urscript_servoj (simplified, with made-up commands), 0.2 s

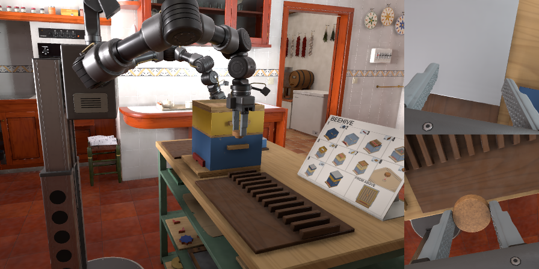R joints 121 45 -126 94 -75 20 -52, 539 -408 257, 1 0 -100, 10 -99 0, 44. L joints 109 23 -124 83 -56 -5 -24, 703 249 219, 46 6 -89, 10 -99 -1, 80. Torso joints 825. Base. Camera 181 -1317 470, 24 94 -23, 97 -24 1
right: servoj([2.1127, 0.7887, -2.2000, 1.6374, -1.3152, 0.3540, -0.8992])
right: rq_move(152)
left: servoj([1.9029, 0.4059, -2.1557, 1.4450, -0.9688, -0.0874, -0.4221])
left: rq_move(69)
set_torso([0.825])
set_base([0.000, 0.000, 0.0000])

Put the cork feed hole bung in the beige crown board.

right: servoj([2.1448, 0.6754, -2.1794, 1.6412, -1.3108, 0.4193, -0.7900])
right: rq_move(175)
left: servoj([1.7969, 0.4374, -2.1674, 1.3414, -0.8952, -0.0740, -0.5291])
set_base([0.000, 0.000, -0.0001])
